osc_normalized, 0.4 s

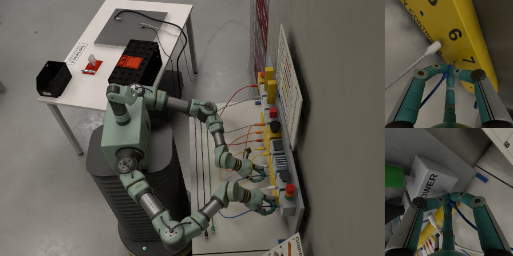R 644 -356 1041, 75 2 -66, -66 -2 -75, 6, tips 0 -7 143, 13 4 145, -13 4 145. L 639 -106 877, 78 -4 -62, 62 -3 78, 7, tips 0 7 143, 12 -4 146, -13 -3 145. Base. Camera 447 -1100 2553, -7 62 -78, 99 -2 -11

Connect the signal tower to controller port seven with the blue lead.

[0.014, 0.000, 0.001, 0.000, 0.000, 0.000, 1.00, 0.000, 0.000, 0.000, -0.009, 0.000, -0.003, 0.000, 0.000, 0.000, 0.016, 0.001, 0.001, 0.000, 0.000, 0.000, 1.00, 0.000, 0.000, 0.000, 0.000, 0.000, 0.000, 0.000, 0.000, 0.000, 0.000, 0.000, 0.000]
